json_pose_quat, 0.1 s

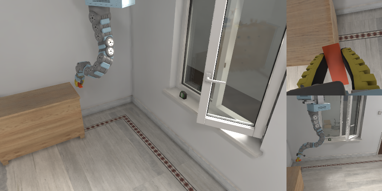R 474 -61 76, 39 -17 -90, -45 -89 -3, 29. Base. Camera -913 1482 1104, 35 -79 -50, -91 -41 1
{"arm": {"position": [0.474, -0.061, 0.076], "rotation": [0.036, 0.948, -0.230, 0.216], "gripper": 0.029}, "base": [0.000, 0.000, 0.000]}

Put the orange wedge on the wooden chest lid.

{"arm": {"position": [0.506, -0.041, 0.075], "rotation": [0.020, 0.962, -0.155, 0.226], "gripper": 0.023}}
